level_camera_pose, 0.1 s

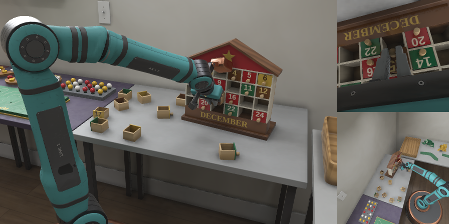R 180 533 1225, 34 72 61, -88 0 48, 13. Base. Camera 671, 0 43 90, 100 -1 0
R545633556534572561412500548013 B500500500

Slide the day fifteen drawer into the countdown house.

R548634561538561569412500548009
